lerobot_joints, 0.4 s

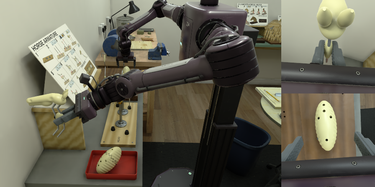R joints 103 74 -131 94 -71 -20 24, 397 -544 116, -3 -41 -91, -100 7 1, 106. L joints 121 72 -144 117 -8 -46 -66, 612 350 294, 89 17 -42, 19 -98 0, 14. Torso joints 894. Base. Camera 390 921 705, -6 -87 -49, -100 6 2
{"right_j1.pos": 103.1, "right_j2.pos": 74.2, "right_j3.pos": -131.0, "right_j4.pos": 93.9, "right_j5.pos": -71.3, "right_j6.pos": -20.5, "right_j7.pos": 24.2, "right_grip.pos": 96, "left_j1.pos": 121.0, "left_j2.pos": 72.3, "left_j3.pos": -144.1, "left_j4.pos": 116.6, "left_j5.pos": -7.7, "left_j6.pos": -46.0, "left_j7.pos": -66.4, "left_grip.pos": 13, "t1.pos": 893.8, "forward.pos": 0.0, "left.pos": 0.0, "turn_left.pos": 0.0}

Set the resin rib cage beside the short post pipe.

{"right_j1.pos": 100.5, "right_j2.pos": 74.7, "right_j3.pos": -129.1, "right_j4.pos": 93.1, "right_j5.pos": -70.1, "right_j6.pos": -21.1, "right_j7.pos": 23.1, "right_grip.pos": 96, "left_j1.pos": 121.1, "left_j2.pos": 72.4, "left_j3.pos": -144.0, "left_j4.pos": 116.7, "left_j5.pos": -7.8, "left_j6.pos": -46.0, "left_j7.pos": -66.4, "left_grip.pos": 0, "t1.pos": 893.4, "forward.pos": 0.1, "left.pos": 0.1, "turn_left.pos": 0.0}
